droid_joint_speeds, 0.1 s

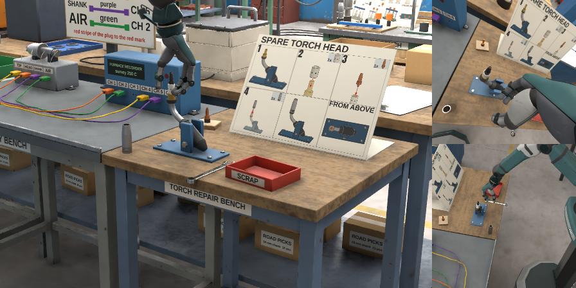R joints 31 52 95 19 9, 530 -263 185, -29 28 -92, 71 -57 -40, 32, tips 15 24 124, 23 71 125, 6 70 125. Torso joints 835. Base. Camera -988 -1070 582, 87 39 -30, 41 -91 1

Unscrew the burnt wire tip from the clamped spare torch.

[-0.12, 0.08, -0.57, 0.92, 1.90, 0.67, 0.000, 0.000, 0.000, 0.000, 0.000, 0.000, 0.000, 0.000, 0.000, 0.000, 0.000, 0.000, 0.00]
